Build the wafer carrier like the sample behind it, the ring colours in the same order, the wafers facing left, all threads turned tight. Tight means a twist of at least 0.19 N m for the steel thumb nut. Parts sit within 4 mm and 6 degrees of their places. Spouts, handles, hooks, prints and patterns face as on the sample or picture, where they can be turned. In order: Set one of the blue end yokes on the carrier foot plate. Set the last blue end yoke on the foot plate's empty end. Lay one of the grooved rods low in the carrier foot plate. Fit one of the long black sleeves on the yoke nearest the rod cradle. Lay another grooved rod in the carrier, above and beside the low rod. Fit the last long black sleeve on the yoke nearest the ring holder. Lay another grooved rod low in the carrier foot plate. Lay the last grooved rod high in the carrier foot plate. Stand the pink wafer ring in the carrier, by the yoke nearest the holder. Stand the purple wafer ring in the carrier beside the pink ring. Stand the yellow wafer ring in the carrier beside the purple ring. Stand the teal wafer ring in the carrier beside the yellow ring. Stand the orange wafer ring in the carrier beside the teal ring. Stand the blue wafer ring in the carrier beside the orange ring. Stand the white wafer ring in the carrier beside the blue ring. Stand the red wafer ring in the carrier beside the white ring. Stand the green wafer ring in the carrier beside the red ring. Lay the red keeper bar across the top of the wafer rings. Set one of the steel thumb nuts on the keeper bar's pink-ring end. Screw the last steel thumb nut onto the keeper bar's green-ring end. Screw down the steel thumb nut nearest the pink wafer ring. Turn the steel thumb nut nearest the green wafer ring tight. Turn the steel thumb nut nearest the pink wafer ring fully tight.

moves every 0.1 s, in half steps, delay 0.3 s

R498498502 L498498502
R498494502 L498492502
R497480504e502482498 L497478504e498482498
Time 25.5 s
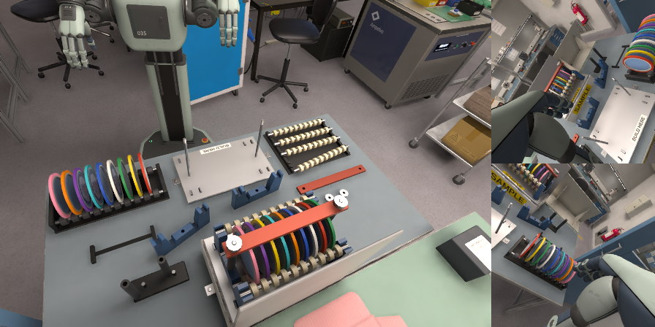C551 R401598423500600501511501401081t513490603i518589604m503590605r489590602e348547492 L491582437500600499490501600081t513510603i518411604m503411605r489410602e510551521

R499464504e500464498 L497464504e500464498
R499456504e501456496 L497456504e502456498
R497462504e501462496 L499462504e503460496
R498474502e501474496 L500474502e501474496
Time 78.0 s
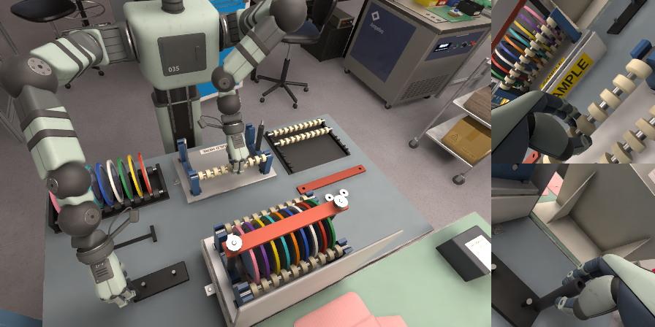C551 R447660292509600501540497409014t513525605i520552606m506551606r492534555e399581369 L503660380498600499459500591023t513479604i520443605m505443605r492464547e531561427

R501478504i499494498r500500497 L504484503r500501504
R503458507i499493498m500493497 L514470504r500501504
R507438519r500500498 L535462511t500499500
R513424536r500500498 L558462515
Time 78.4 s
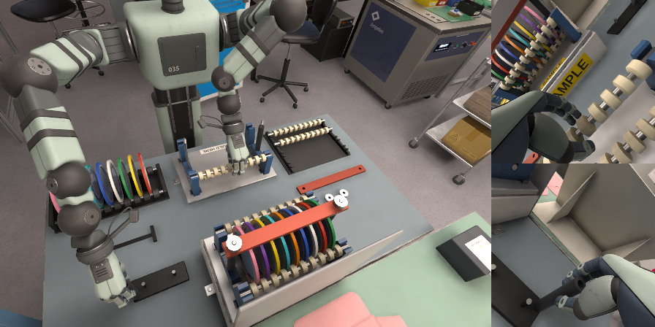C551 R447659292509600501540497409012t513527604i520552605m505552605r492534553e399580369 L504659380498600499459500591032t513484604i520439605m505439605r492466553e531560427

R523414558r500500498 L586468519e579494563
R533414576 L606476522500500498500e594506575
R539416589r500500498 L613486526
R540420597 L615492526
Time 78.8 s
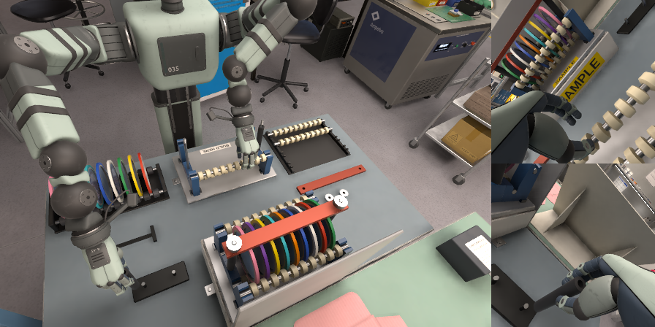C551 R449644299510600501540497409012t513527604i520552606m505552605r492534551e395569374 L515651382498600499459500591031t513483604i520439605m505439605r492466555e542556438

R539422599e490446539 L615500526
R542422598r500501499 L613506526
R539430591 L612512523500500498500
R536442582 L608512523
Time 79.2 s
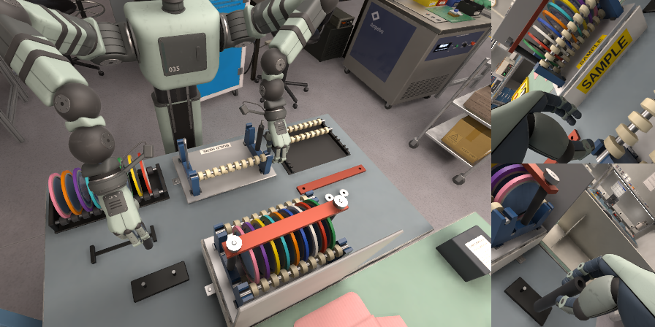C551 R458627319509600501540497408012t513527604i520552606m505551605r492534549e391556383 L540650388499600499459500591031t513483604i520439605m505439605r492466555e560560457

R525464559r500501499 L588512520500502498500
R515484537 L567508514e522532542
R505496517 L535504507
hold
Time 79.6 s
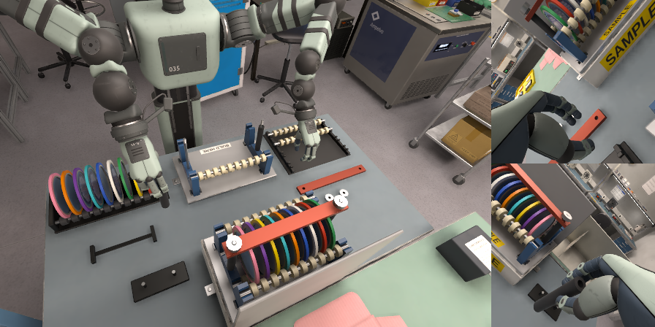C551 R465615336509600501540497408012t513527604i520552606m505551605r492535548e392547390 L562652393500600499460501592031t513483604i520439605m505439605r492466555e570569473

hold
hold
hold
hold
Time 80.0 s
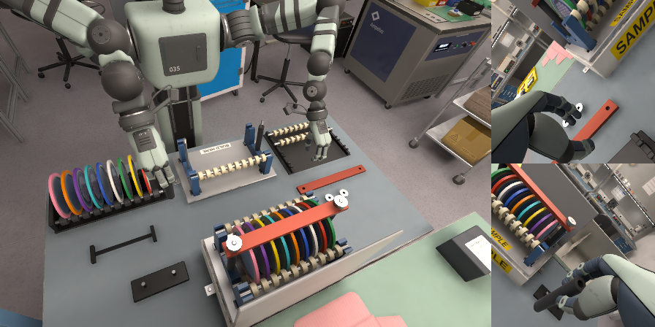C551 R466615337509600501540498408012t513527604i520552606m505551605r492535547e393546391 L567653393500600499460501592031t513483604i520439605m505439605r492466555e571571476

R498500502 L498498502
L496498501
R496500501
hold
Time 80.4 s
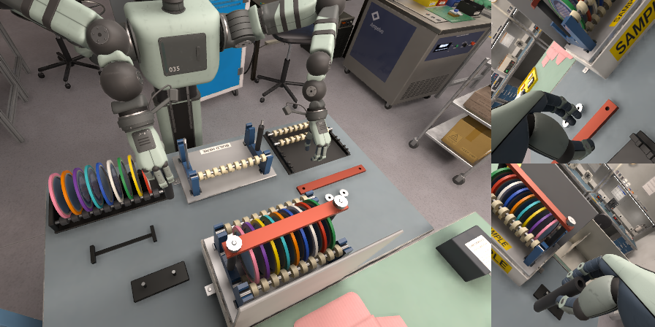C551 R466615338509600501540498408012t513527604i520552606m505551605r492535547e393546391 L567653394500600499460501592031t513483604i520439605m505439605r492466555e571571476

hold
hold
Ri499492497r499501499 B496501500
B486505500
L497496504 B471510500
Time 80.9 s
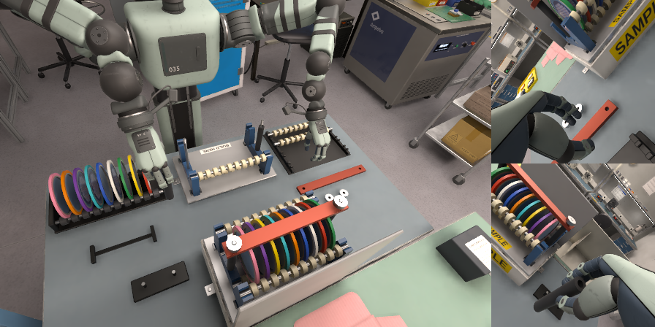C551 R465615337509600501540498408012t513527604i520552606m505551605r492535547e393546391 L567653394500600499460501592031t513483604i520439605m505439605r492466555e571571476

B458515499
R497490518 B449518499
B447519500
Rt501509498i498496499m500495499 B450518500
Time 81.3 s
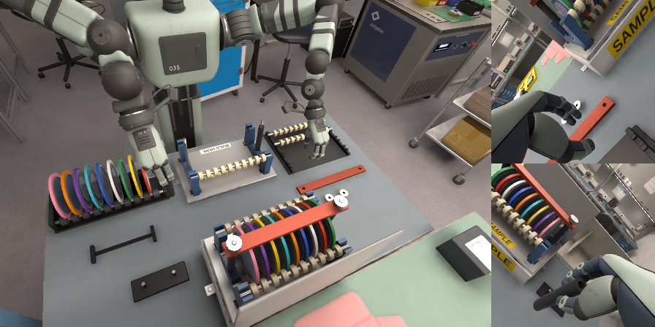C551 R464616347509600502540498408012t513527604i520551605m505552605r491536547e391546403 L565653403500600500460500592031t513483604i520439605m505439605r492466555e570571488

B459515500
Rm500495498 B471510500
Rt502510497 B487505500
hold
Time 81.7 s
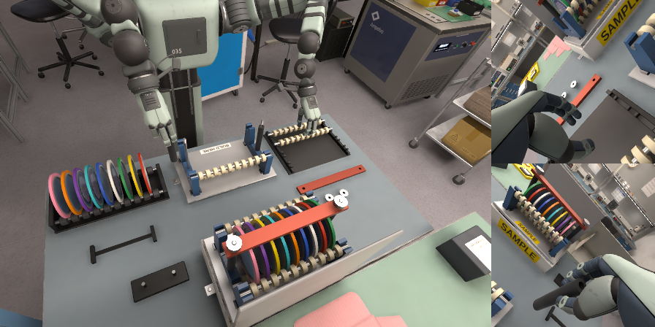C551 R462614371509600501540497408013t513526605i520551605m506552606r491536546e390546424 L564652426500600499460501592031t513483604i520439605m505439605r492466555e568571509

hold
hold
hold
hold
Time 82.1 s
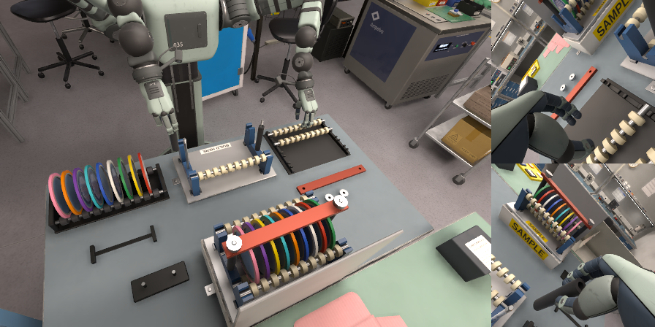C551 R462615375509600501540498408013t514526605i519552605m506551605r491536546e390547428 L564653431500600499460501592031t513483604i520439605m505439605r492466555e568571512

hold
hold
hold
Rt499510497
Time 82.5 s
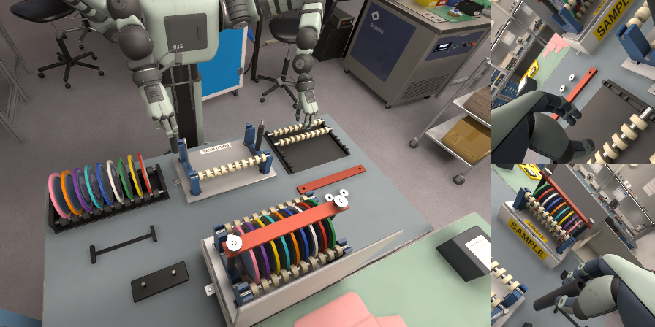C551 R462615375509600501540497408013t514526605i519552605m506551605r491536546e389546428 L564653431500600499460501592031t513483604i520439605m505439605r492466555e568571513

R498498502
R503488519
R511478536
R515474545
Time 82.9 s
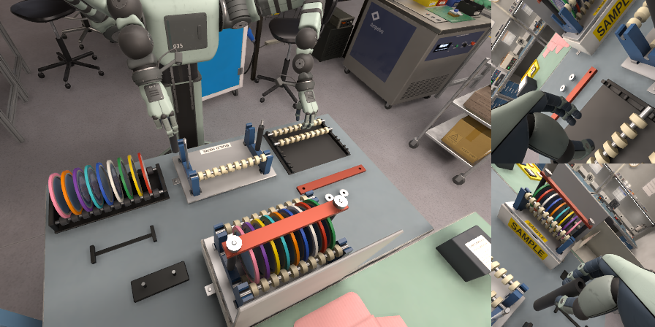C551 R462615374509600501540498408013t513526605i519552605m506551605r491536546e390546428 L564653430500600499460501592031t513483604i520439605m505439605r492466555e568571513

R517476545
R515486537
R510494526
R504500513
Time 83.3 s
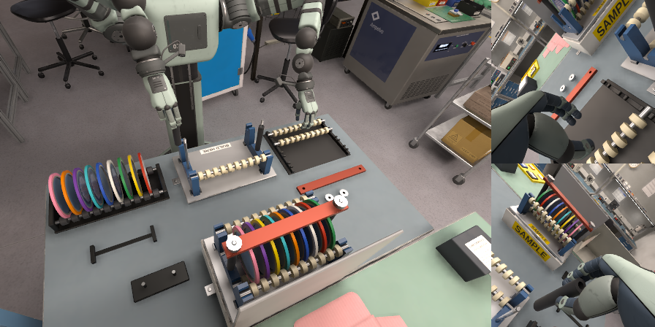C551 R465611381509600501540498408013t513526605i519552605m506552605r491536546e391543432 L564653431500600499460501592031t513483604i520439605m505439605r492466555e568571513

R499500506
hold
Rt501511497
Ri500494498
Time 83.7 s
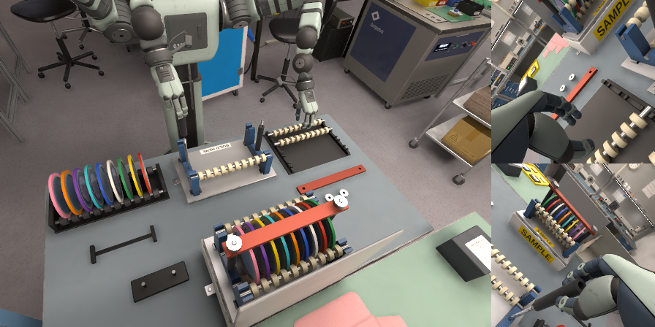C551 R467610386509600501540498408013t513526605i519552605m506552605r491536546e392542433 L564653430500600499460501592031t513483604i520439605m505439605r492466555e568571513

R498500502498500500500
R498504502
R498510502
R495514503t501510497i499496499
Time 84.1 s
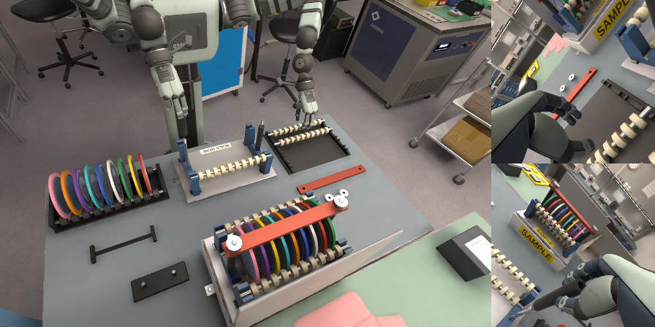C551 R467610386509600501540498408013t513526605i520551605m506552605r491536546e392542433 L564653430500600499460501592031t513483604i520439605m505439605r492466555e568571513

R495514503
R498512502498500500500
R498512502
R498512502
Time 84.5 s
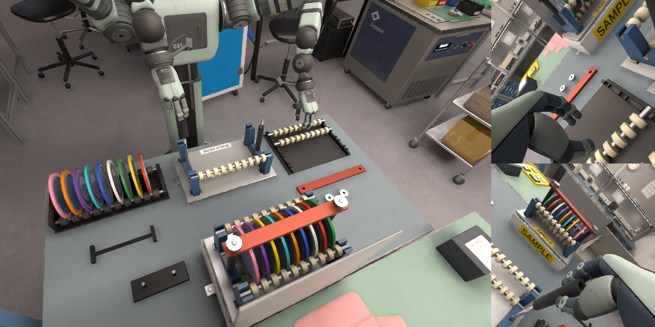C551 R467612386509600501540497408013t513526605i520551605m506552605r491536546e392542432 L564653430500600499460501592031t513483604i520439605m505439605r492466555e568571513

R498510502
R498508502
hold
R496502501
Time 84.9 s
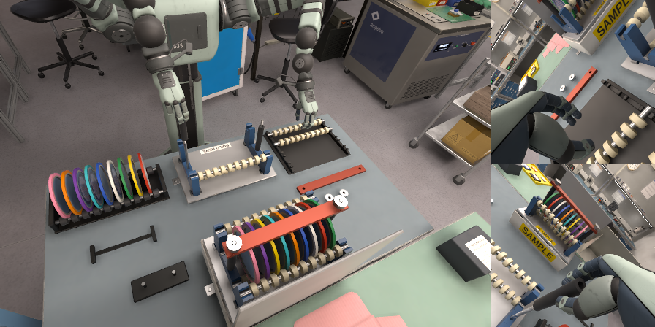C551 R467615386509600500540496408013t513527605i520552605m506552605r491536546e392543431 L564653430500600499460501592031t513483604i520439605m505439605r492466555e568571513

hold
hold
R498500502
R498502502
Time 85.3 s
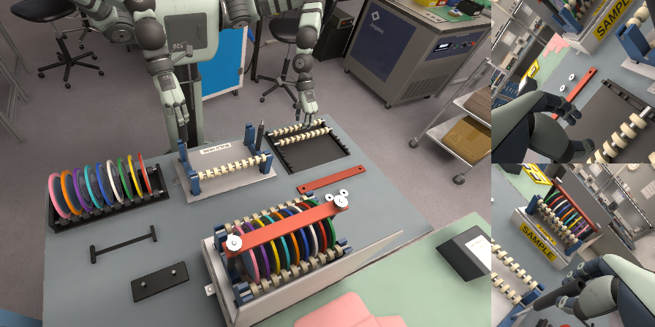C551 R467616386509600500540496408013t513527605i520552605m506552605r491536546e392543431 L564653430500600499460501592031t513483604i520439605m505439605r492466555e568571513

R498506502
R498510502
R498518502
R498526502
R498542502
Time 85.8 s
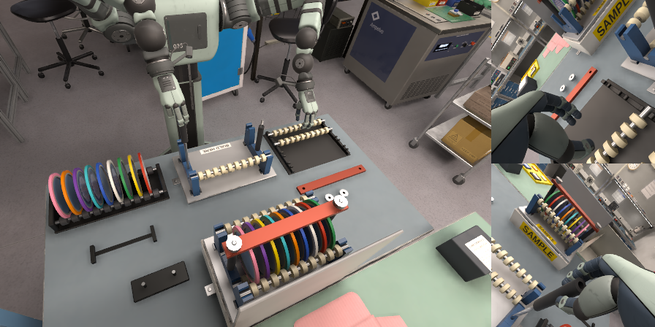C551 R467617386509600500540496408013t513527605i520552605m506552605r491536546e393544431 L564653430500600499460501592031t513483604i520439605m505439605r492466555e568571513

R498556502t502510497i499495498
R498566502
R498570502
R498572502e516538464
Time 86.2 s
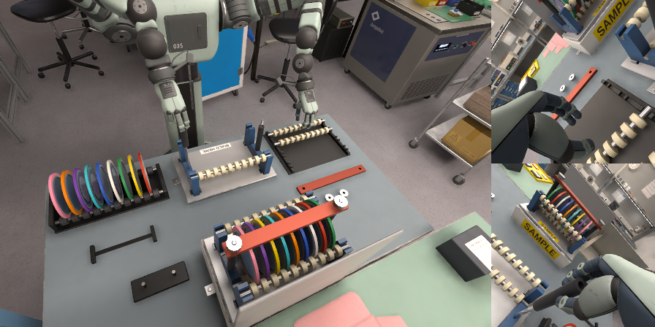C551 R467625386509600500540496408013t513527605i520552605m506552605r491536546e395546427 L564653430500600499460501592031t513483604i520439605m505439605r492466555e568571513

R498568502
R498556502
R498544502
R498530502
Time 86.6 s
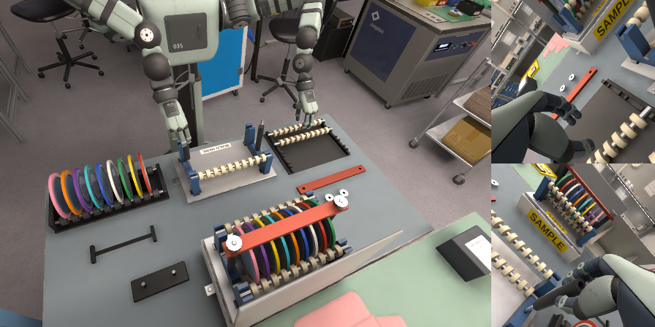C551 R467640386509600500540496408013t514527605i520551605m506552605r491536546e398553420 L564653430500600499460501592031t513483604i520439605m505439605r492466555e568571513

R498516502
R498506502
hold
hold
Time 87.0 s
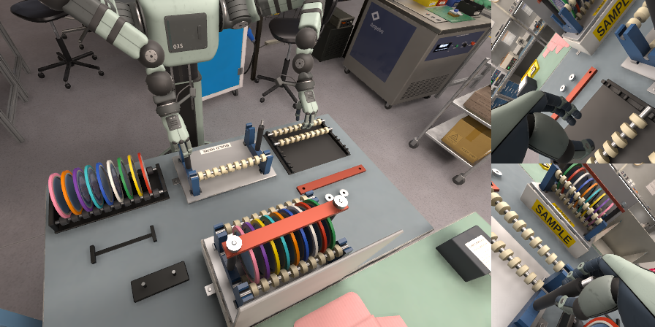C551 R467649386509600500540496408013t514527605i520551605m506552605r491536546e401557418 L564653430500600499460501592031t513483604i520439605m505439605r492466555e568571513

R498500502t500507498i499496499m499496498 L513518510
Rt500502500i500499500m500499500 L526538518
Rt500499500i500501500m500501500 L538554526
R498498502 L542558527
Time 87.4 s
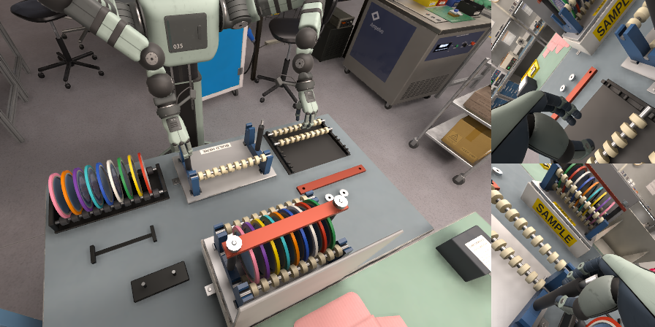C551 R467649386509600500540496408013t514527605i520551605m506552605r491536546e401557417 L564653430500600499460501592031t513483604i520439605m505439605r492466555e569572514

R494484499500502500500i500501500m500501500 L533554523500500498500
R489468494500510500500t500499500i500501500m500501500 L520540515
R472460482502524502500t500497500i500503500m500503500 L509520507
R456462469501540504500t500493500i500507500m500507500r500499502
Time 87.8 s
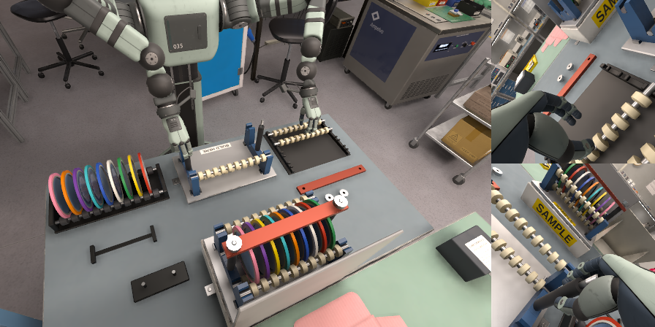C551 R467649386509600500540496408016t513525605i520553605m506553605r491536546e400557418 L572665436500600499460501592031t513483604i520439605m505439605r492466555e572580518

R442470457501556504500t499493500i500508500m500508500r501498505 L498498502
R433480447503566505500i500505500r501498506
R430486443505568507500r500499505
R432490445505566507500r500500504
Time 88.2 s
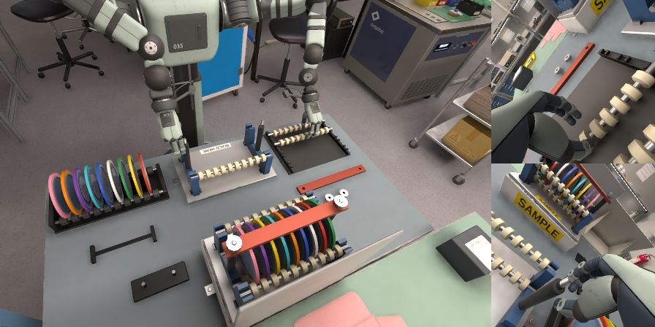C551 R460641381507600499519498402025t513520605i520558605m506558606r491536548e402552422 L574669437501600499460501592031t513483604i520439605m505439605r492466555e572581518

R440494454503558505500r500500503e528518486
R453498466501544504500
R472498482502524502500
hold
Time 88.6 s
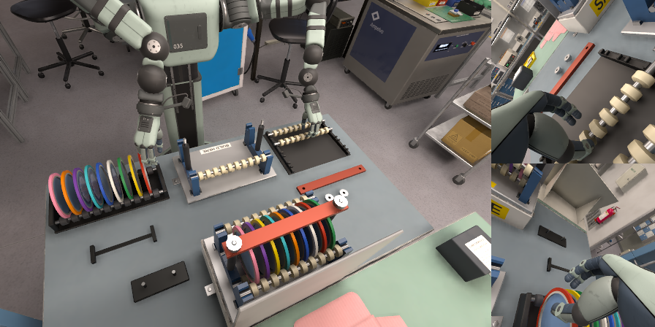C551 R447639369502600500470501405032t513517605i520561605m506562606r492534554e408553421 L575669437501600499460501592031t513483604i520439605m505439605r492466555e572581518

hold
R498500502
hold
hold
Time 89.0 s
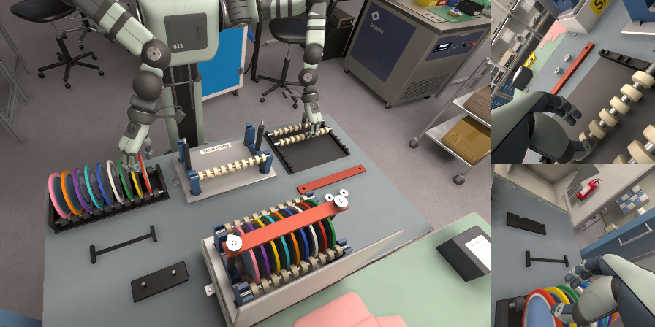C551 R442639365501600501456502410033t513516605i520561605m506562606r492534555e409554420 L574669437501600499460501592031t513483604i520439605m505439605r492466555e572581518

hold
R496500499 L496498499
hold
hold
hold
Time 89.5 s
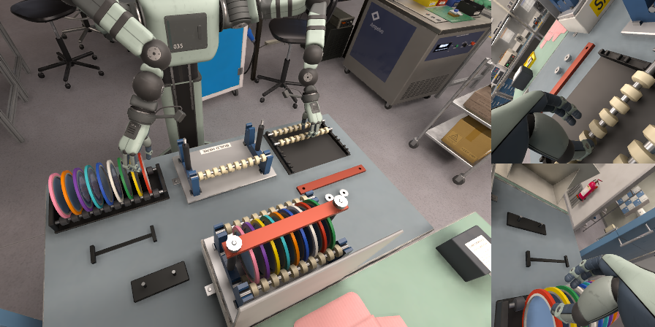C551 R442639365501600501456501410033t513516605i520561605m506562606r492534555e409554420 L574669437501600499460501592031t513483604i520439605m505439605r492466555e572581518

L499506504
L499514504500498502500
R498500502 L499522504
L498524502
L497524504
